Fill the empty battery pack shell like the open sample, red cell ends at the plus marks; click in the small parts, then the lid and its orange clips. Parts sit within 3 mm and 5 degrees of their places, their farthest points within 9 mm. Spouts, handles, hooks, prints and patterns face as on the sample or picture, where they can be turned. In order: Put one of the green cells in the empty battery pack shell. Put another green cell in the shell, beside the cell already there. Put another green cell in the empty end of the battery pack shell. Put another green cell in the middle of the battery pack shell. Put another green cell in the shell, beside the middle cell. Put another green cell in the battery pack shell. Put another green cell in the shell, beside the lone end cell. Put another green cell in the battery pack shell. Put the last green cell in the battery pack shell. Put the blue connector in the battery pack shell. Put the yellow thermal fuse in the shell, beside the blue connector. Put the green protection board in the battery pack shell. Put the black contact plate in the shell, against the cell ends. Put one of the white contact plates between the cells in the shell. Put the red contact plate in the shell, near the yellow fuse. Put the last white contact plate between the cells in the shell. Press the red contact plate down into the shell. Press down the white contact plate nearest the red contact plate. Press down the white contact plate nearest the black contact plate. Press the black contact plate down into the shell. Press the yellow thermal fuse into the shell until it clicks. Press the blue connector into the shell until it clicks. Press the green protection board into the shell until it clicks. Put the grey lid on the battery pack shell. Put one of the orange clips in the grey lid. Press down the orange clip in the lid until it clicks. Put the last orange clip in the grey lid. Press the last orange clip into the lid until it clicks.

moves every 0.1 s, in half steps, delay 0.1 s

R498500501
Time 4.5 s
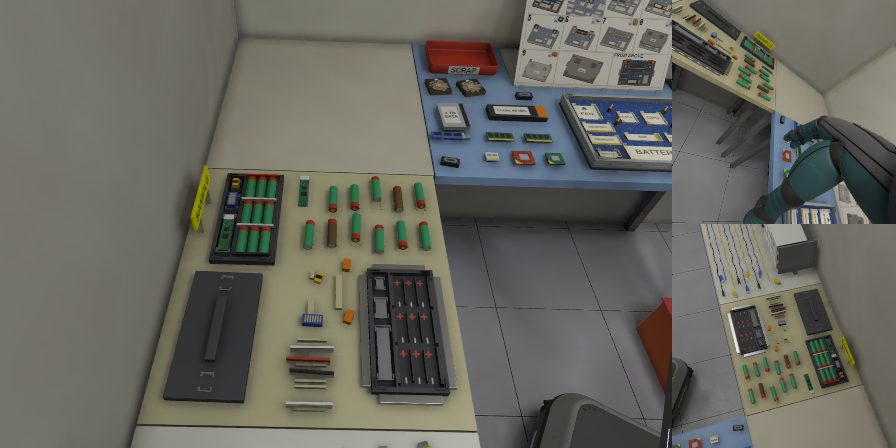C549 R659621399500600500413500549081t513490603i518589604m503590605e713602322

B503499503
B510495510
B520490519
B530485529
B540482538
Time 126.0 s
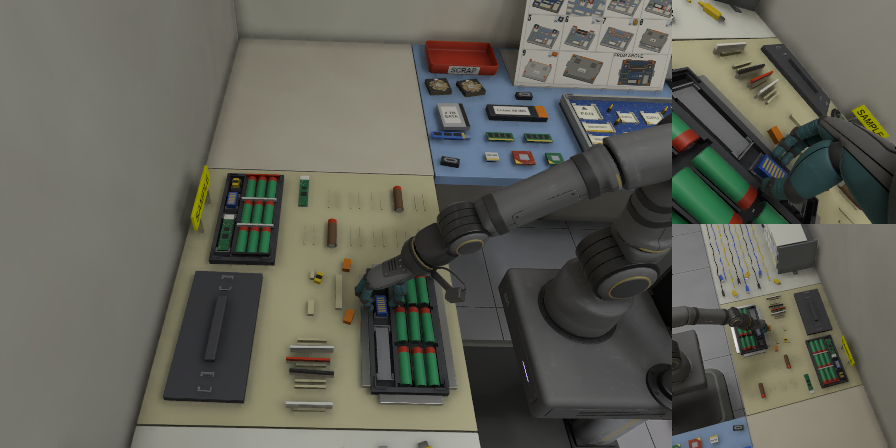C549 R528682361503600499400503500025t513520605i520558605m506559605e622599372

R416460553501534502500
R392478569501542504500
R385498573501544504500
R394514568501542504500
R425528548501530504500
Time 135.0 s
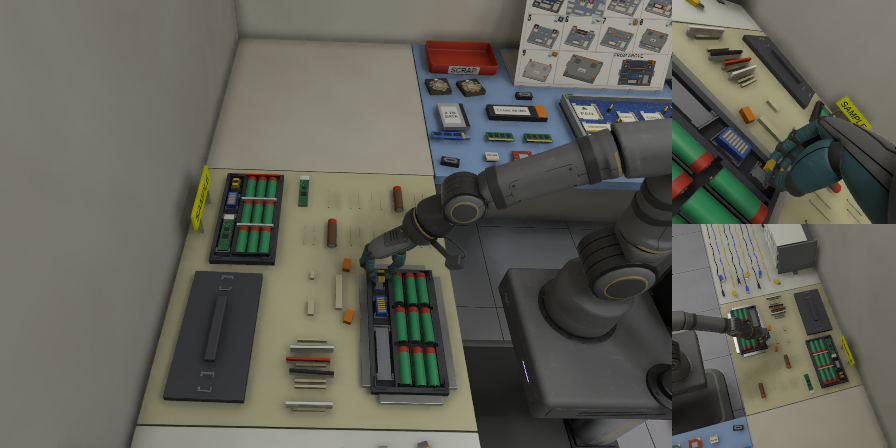C549 R528679374500600500400500499008t513528605i520549605m506549605e625599373

hold
hold
hold
hold
hold
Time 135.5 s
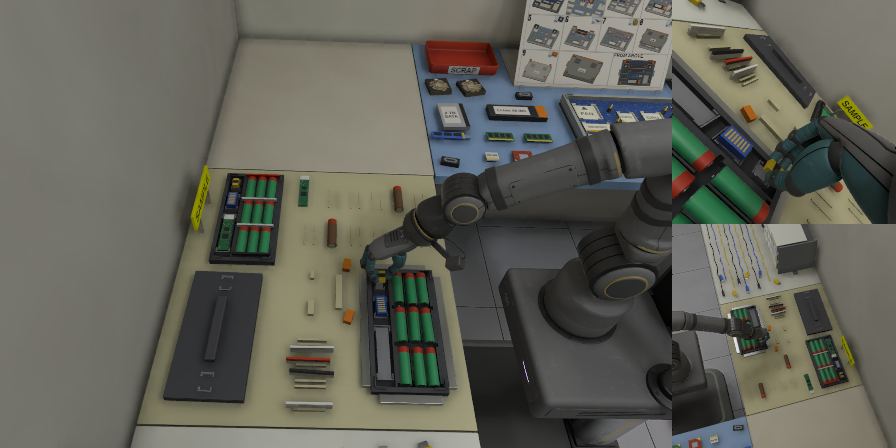C549 R528680374500600500400500500008t513528605i520549605m506549605e625599373

hold
hold
R498508501500502500500
R496518501502504499500
R496524501
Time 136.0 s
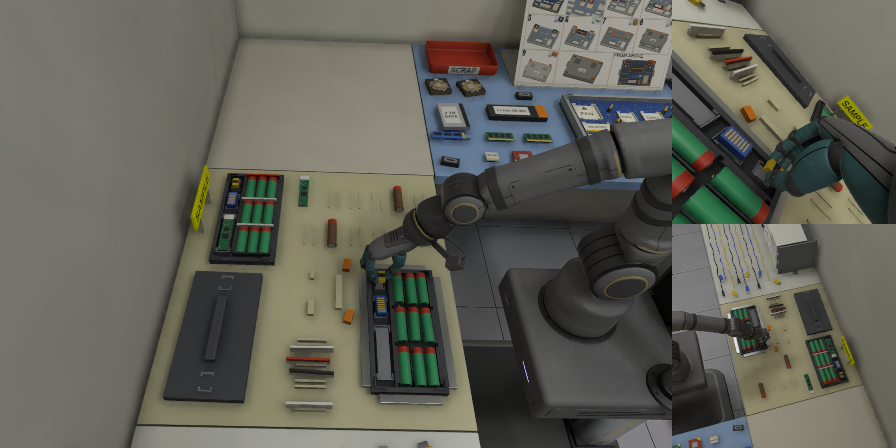C549 R528680374500600500400500500008t513528605i520549605m506549605e625599373

R498522501
R498514501
R500508500
hold
hold
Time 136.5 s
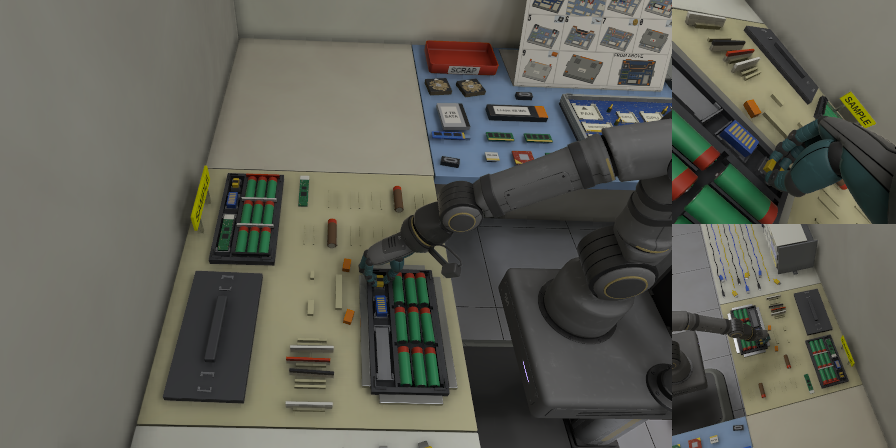C549 R528684374501600501400501501008t513528605i520549605m506549605e623599373

hold
hold
hold
hold
R498502501
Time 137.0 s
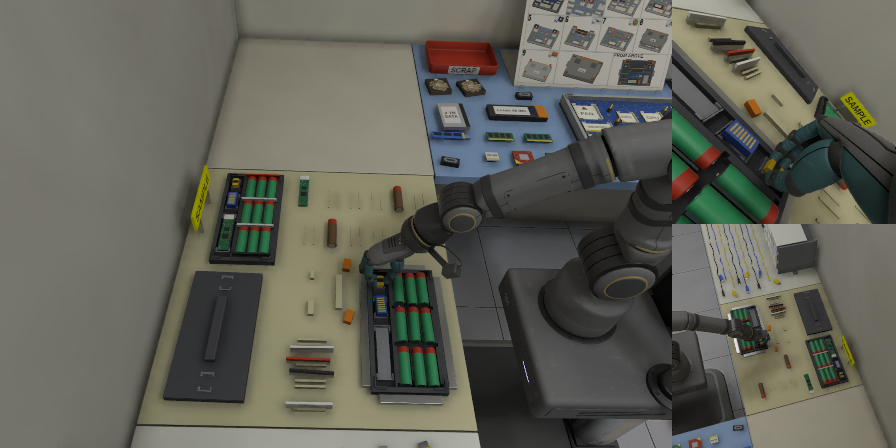C549 R528684374501600501400500501008t513528605i520549605m506549605e623599373

hold
hold
Rt500510497i499496499m499497499
hold
hold
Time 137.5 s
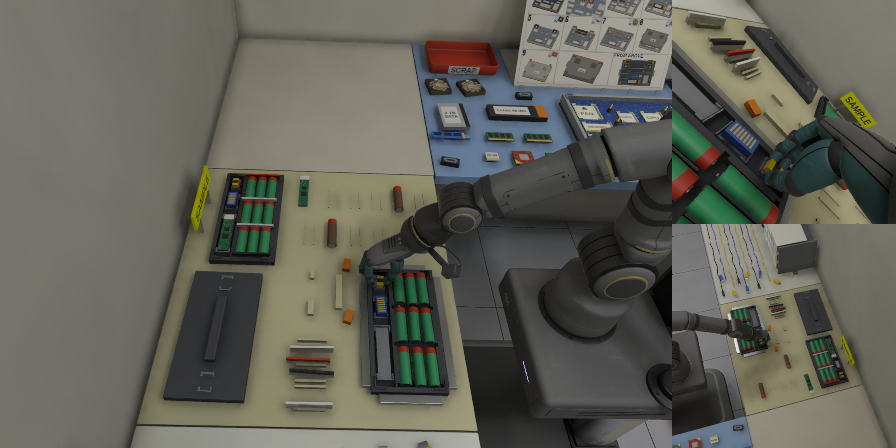C549 R528684374500600501400500501008t513528605i520549605m506548605e622599373

Rt500506498i500498499m500498499
Rt500501500i500499500m500499500
Rt500499500i500501500m500501500
Rt500499500i500502500m500502500
Rt500498500i500502500m500503500
